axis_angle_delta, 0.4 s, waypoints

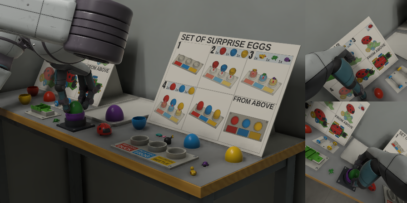R 559 -56 71, 0 0 -100, 98 18 0, 36, tips 20 29 154, 34 85 155, 9 85 155. L 673 304 181, 0 0 -100, -100 0 0, 119, tips 21 13 152, 30 -130 154, 6 -130 154. Camera -27 -1413 464, 52 82 -26, 84 -54 -1

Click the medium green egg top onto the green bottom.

right position: 0.5 -0.1 1.7; gripper: 4.5; thumb: 0.0 -0.5 0.0; index: 0.0 0.5 0.0; middle: 0.0 0.6 0.0
left position: 0.0 0.0 0.0
